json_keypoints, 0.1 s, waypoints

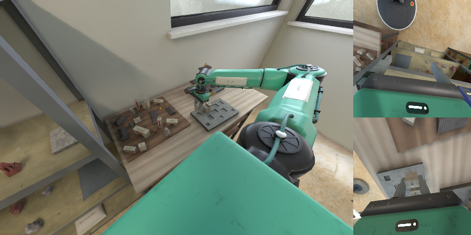R 445 -529 956, 0 1 -100, 98 -19 0, 33. L 315 278 1222, 0 0 -100, 0 100 0, 110. Base. Head -41 48. Camera 112 -53 1480, 50 -44 -75, -66 -75 0
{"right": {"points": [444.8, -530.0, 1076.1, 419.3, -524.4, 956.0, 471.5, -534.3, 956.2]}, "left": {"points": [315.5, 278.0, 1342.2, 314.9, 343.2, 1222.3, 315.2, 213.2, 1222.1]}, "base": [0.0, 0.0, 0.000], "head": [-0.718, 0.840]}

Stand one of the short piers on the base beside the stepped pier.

{"right": {"points": [438.7, -548.3, 1046.2, 428.6, -546.9, 926.2, 448.4, -549.8, 926.2]}, "left": {"points": [315.6, 278.1, 1342.1, 315.4, 343.2, 1222.1, 315.6, 213.2, 1222.0]}, "base": [0.2, 0.0, 0.001], "head": [-0.715, 0.840]}
